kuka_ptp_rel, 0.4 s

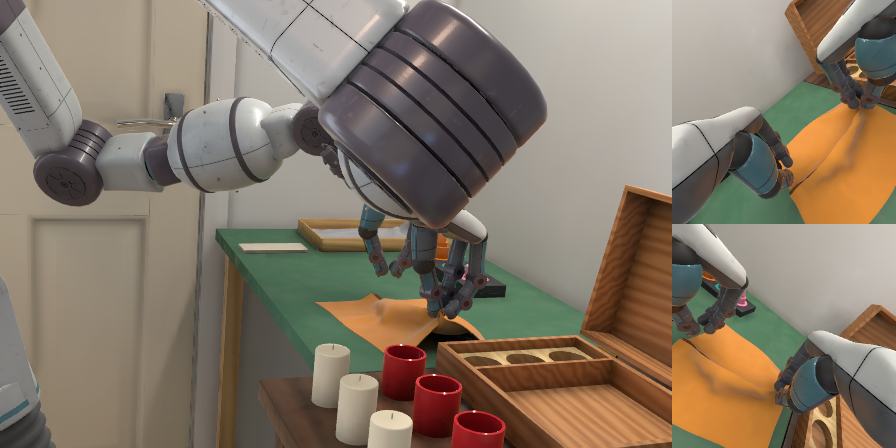R joints -3 66 -19 131 13 -70 74, 459 -384 870, 4 -2 -100, 93 -36 4, 0, tips 21 45 154, 31 63 155, 5 60 154. L joints 42 9 -61 103 16 -72 26, 548 -227 870, 5 -3 -100, -75 66 -6, 3, tips 21 -40 152, 29 -62 153, 6 -64 154. Torso joints 557. Base. Camera -432 -942 1198, 74 64 -22, 66 -74 8

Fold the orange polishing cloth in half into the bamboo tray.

R: PTP_REL {A1 0.36, A2 -1.34, A3 -0.99, A4 -1.66, A5 -0.46, A6 0.71, A7 -0.83}
L: PTP_REL {A1 -2.12, A2 1.52, A3 -0.68, A4 1.29, A5 -0.38, A6 -0.48, A7 0.28}
L: GRIP(15.8)
L: SET_thumb({thumb_x -0.1, thumb_y 3.9, thumb_z 0.4})
L: SET_index({index_x -0.9, index_y -3.7, index_z -0.2})
L: SET_middle({middle_x 0.0, middle_y -2.9, middle_z 0.2})
